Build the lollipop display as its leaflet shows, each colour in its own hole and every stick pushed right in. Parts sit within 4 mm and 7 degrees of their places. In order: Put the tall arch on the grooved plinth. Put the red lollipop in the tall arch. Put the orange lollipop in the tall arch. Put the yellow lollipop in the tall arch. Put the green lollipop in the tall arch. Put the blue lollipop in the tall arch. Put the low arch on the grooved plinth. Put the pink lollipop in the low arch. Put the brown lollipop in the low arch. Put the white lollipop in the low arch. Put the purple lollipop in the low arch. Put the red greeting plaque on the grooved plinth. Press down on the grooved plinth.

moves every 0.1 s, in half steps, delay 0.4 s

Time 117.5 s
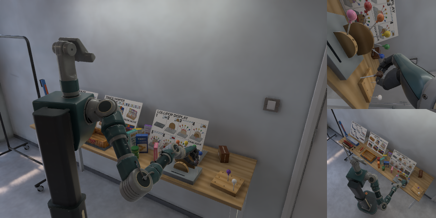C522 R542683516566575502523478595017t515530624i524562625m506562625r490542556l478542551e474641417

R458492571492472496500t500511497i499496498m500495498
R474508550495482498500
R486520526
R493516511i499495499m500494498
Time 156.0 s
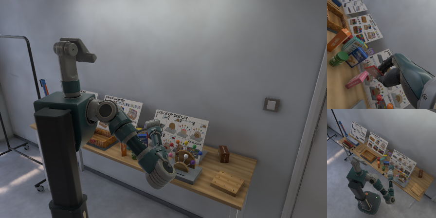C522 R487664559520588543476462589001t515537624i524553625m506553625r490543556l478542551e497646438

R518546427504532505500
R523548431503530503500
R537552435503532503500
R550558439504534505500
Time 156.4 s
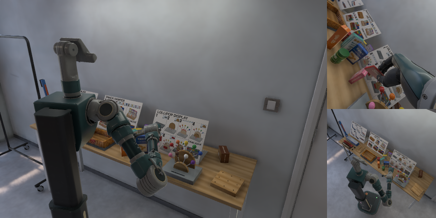C522 R489670549523588541490460591001t515537624i524553625m506553625r490543556l478542551e478651425

R563560451504534505500
R572556464504534505500
R578554479504536505500
R577552490504536505500t503516495
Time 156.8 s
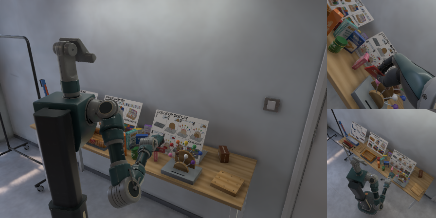C522 R497680534530588538513457589001t515537624i524553625m506553625r490543556l478542551e456651415

R565548497503530503500
R549542499503522503500
R528538500501512502500
R515534499
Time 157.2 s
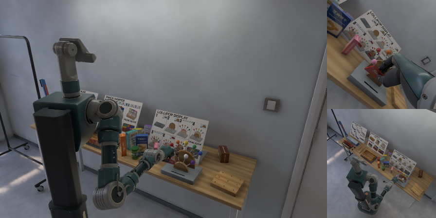C522 R513693526536588532538455581001t515537624i524553625m506553625r490543556l478542551e446660422

R504520500
hold
hold
hold
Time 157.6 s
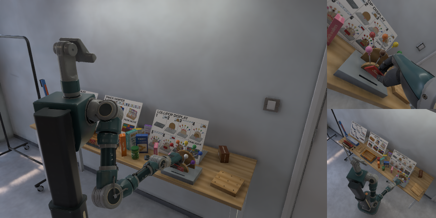C522 R523703525538588529549455574001t515537624i524553625m506553625r490543556l478542551e444665428

hold
hold
hold
R499498503
hold
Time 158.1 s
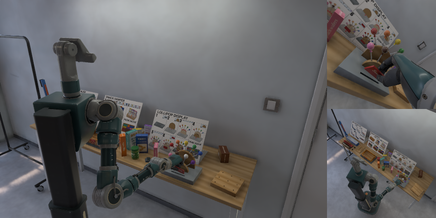C522 R523703526538588529549455574001t515537624i524553625m506553625r490543556l478542551e444665429

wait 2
R500500504493502505500
R503502507486506509500
R504502511485506510500
R504504509485504510500e526510518
R502506506e526500505
R498508501e518496496
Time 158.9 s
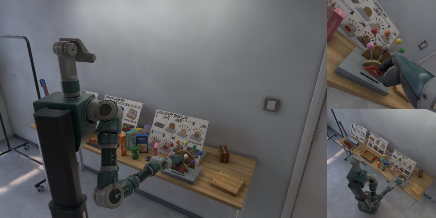C522 R524704526535590524552460575001t515537624i524553625m506553625r490543556l478542551e445667431

R497508499500502500500e514494491
R496506500e514494493
R497504499e512490491
R497502497498498501500e515490488
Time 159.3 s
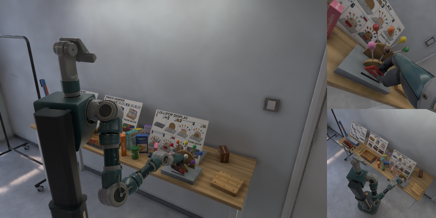C522 R524705527532593517555467577001t515537624i524553625m506553625r490543556l478542551e448668433

R499502496491498505500e529490493
R500502500485496510500
R505502507479494512500
R508504510479492512500
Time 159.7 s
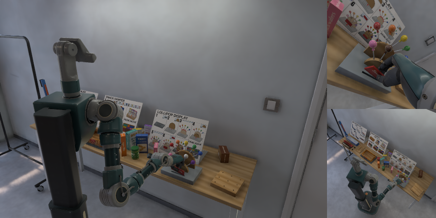C522 R524706526531594516556468577001t515537624i524553625m506553625r490543556l478542551e451666431

R507504508490494502500
R501506504501496491500
R493506503502498482500
R491508504500500477500
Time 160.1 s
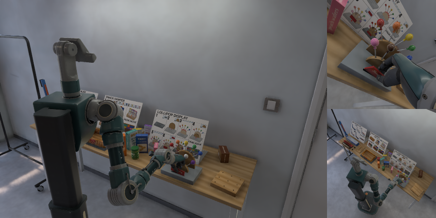C522 R525707527523597505554483582001t515537624i524553625m506553625r490543556l478542551e462664432

R491512505505502474500e446518510
R491516505513504472500e440514505
R492518501519502478500
R494516500522500485500
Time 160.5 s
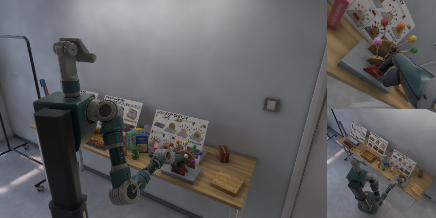C522 R525709527536593505550476583001t515537624i524553625m507554625r490543556l478542551e457666433

R496510501514500493500t504516494m499491495
hold
hold
R499506503500500500500
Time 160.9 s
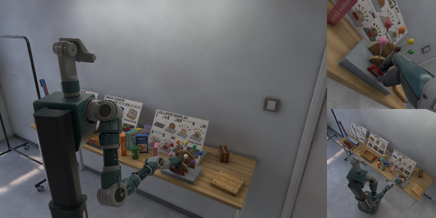C522 R524711528548586515547460578001t514538624i524553625m507555626r490543556l478542551e444668434

hold
Rt504511497i498494498m499492496
R500504504t501504499i499498499m500497499
R500502504t500499500i500501500m500501500
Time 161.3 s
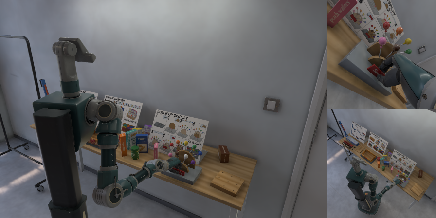C522 R524711528550585517546457578001t514538624i524553625m507555626r490543556l478542551e443669434

Rt500499500m500501500
R499502503t500499500i500502500m500502500
Rt501498500i500503500m500502500
R498498501t501496500i500506500m500506500r500499501l500499501
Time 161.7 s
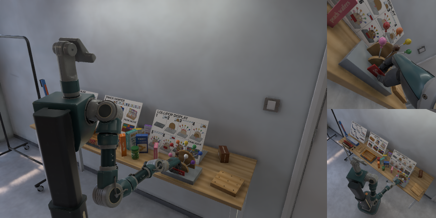C522 R524711528550585517546458578004t513536624i524554625m507557626r490543556l478542551e443669434

R499484503t502494500i500506500m500504499r500499502l500499504
R496470501t502494500r500498506l500499503
R488462492t501498500r500499504l501499505
R483462483t500501500r500499506l501499504
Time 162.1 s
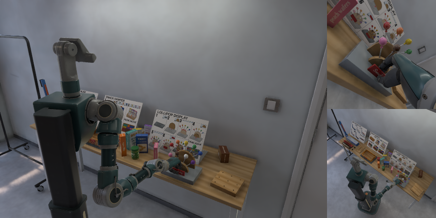C522 R524711528549585517547457578009t513534624i524557625m507559626r490543556l478541551e443669434

R481470479r500499505l501499504
R485482482r500499503
R492492490r500500502
R497498497r500500501l500500501
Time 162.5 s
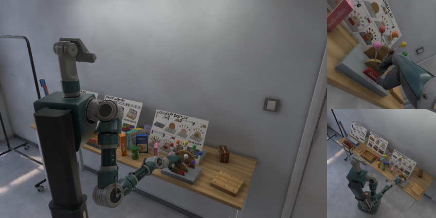C522 R522703526549585517546457578016t515530624i524562625m507562625r490541563l479539557e443666431

hold
hold
hold
R488490485t500497500i500504500m500504500
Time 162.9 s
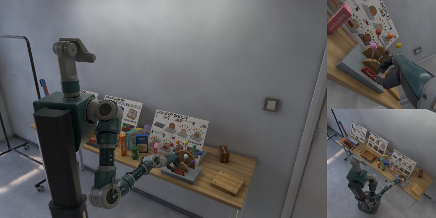C522 R520702524549585517547457578015t515531624i524562625m507562625r490540566l479539560e441665428

R477480466t500491500i500509500m500509500
R464470445t500486500i500514500m500514500
R455464431t500483500i500517500m500516500
R451458422t500482500i500518500m500517500
R451458422t500482500i500518500m500518500e454410430
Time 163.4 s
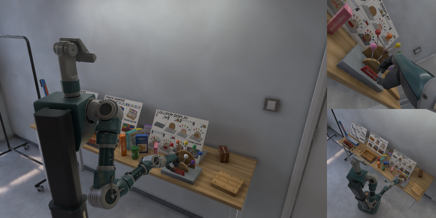C522 R517699519549585517546458578027t515526624i524568625m507568625r490540566l479539560e438662424

R453460426t501483501i500517500m500518500e466398432
R458466433t501485500i499513500m500518500e449410455
R466474451t500487499i499509500m500513500e426448491
R477480468t500492498i500505499e425482515
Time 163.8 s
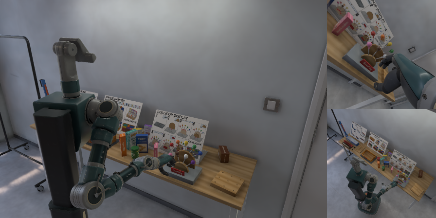C522 R508691504550585517546457578065t514507624i524588626m507587626r490540566l479539560e427646410

R488488485i500505499e454496515
Re487500505
hold
hold
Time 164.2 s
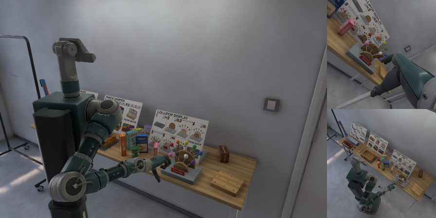C522 R500684492549585517546458578096t515489623i524603625m507606626r490540566l479539560e413633407

R499500503
hold
hold
hold
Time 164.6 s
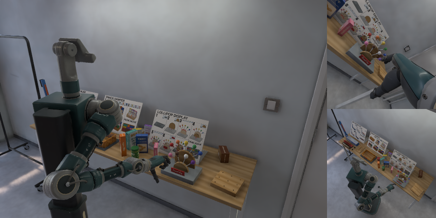C522 R501684492549585517546458578096t515488623i524606624m507606626r490540566l479539560e411633407

hold
hold
hold
hold
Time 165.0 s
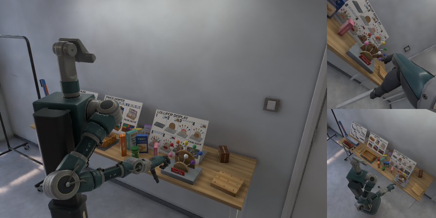C522 R501684492549585517546458578096t515488623i524606624m507606626r490540566l479539560e411633407

hold
hold
hold
hold
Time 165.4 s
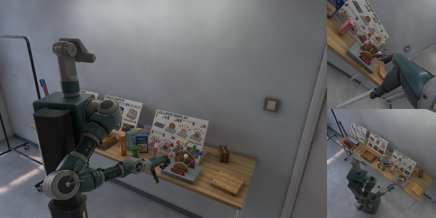C522 R501684492549585517546458578096t515488623i524606624m507606626r490540566l479539560e411633407

done
